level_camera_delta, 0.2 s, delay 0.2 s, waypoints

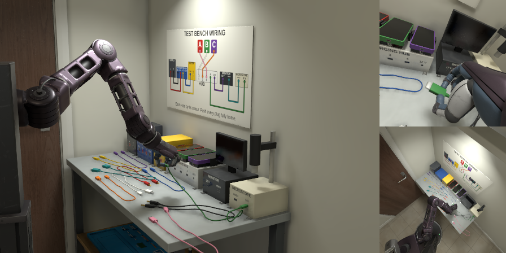R -74 419 1438, -3 95 30, 99 0 11, 5, tips 15 26 90, 16 49 92, 6 38 52, -8 37 46, -18 35 43. Base. Camera 523, 0 19 98, 100 0 0

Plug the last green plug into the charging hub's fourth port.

R496502523500536500495t502509496i501491495m500500500r500500500l500500500 B500500500
